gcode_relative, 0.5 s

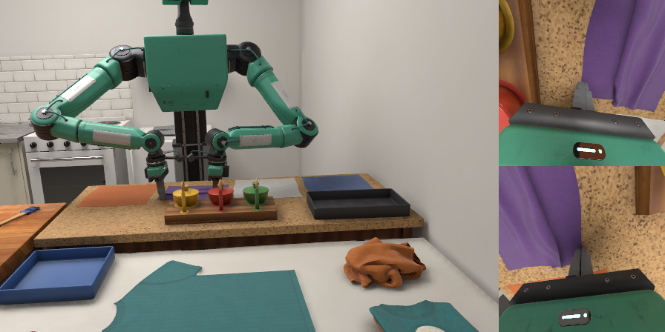R 385 -124 14, -1 8 -100, 98 -19 -2, 1. L 425 67 14, -3 -8 -100, -98 18 2, 0. Base. Camera 1919 -21 503, -96 14 -25, 15 99 -3

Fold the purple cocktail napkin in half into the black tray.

T1 G91 G1 X-0.2 Y0.1 Z4.4 A0.0 B0.0 C0.0 S5.3
T2 G91 G1 X0.6 Y0.4 Z3.7
